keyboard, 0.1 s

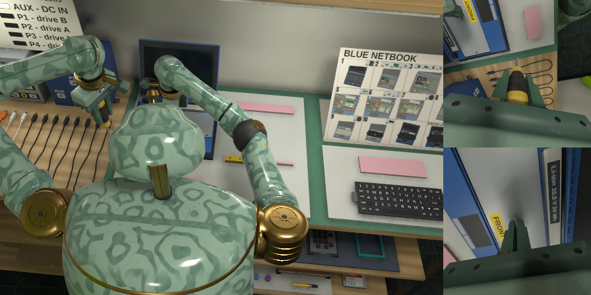R -120 954 820, 0 100 0, 8 0 100, 3. L -289 789 689, 0 100 1, -50 1 -87, 29. Base. Camera 1842, 3 80 60, 100 -3 0

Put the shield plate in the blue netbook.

R> f2 x3 L> x29
